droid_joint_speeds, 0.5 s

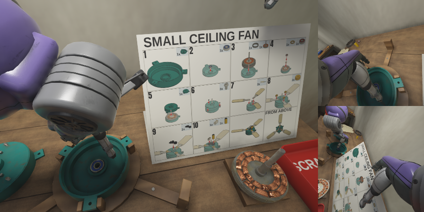R joints 149 70 -69 88 116 -99 -22, 462 -330 320, 0 0 -100, 61 79 0, 96, tips 15 -12 123, 21 106 124, 4 106 125, -13 107 122. L joints 156 24 -114 133 85 -95 150, 423 94 86, 2 -2 -100, -68 -73 0, 72, tips 15 12 123, 15 -105 124, 6 -43 74, -10 -41 66. Torso joints 288. Base. Head -11 43. Camera 203 -16 374, 71 -14 -69, -19 -98 0

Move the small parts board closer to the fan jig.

[0.00, 0.00, 0.00, 0.00, 0.00, 0.00, 0.00, 0.00, 0.000, 0.000, 0.000, 0.000, 0.000, 0.000, 0.000, 0.000, 0.000, 0.000, 0.000, 0.000, -0.21, 0.36, 0.23, -0.43, -0.49, 0.39, -0.99, 0.25, 0.000, 0.000, 0.000, 0.000, 0.000, 0.000, 0.000, 0.000, 0.000, 0.000, 0.000, 0.000, 0.001, 0.000, 0.000, 0.000, 0.00, 0.00]
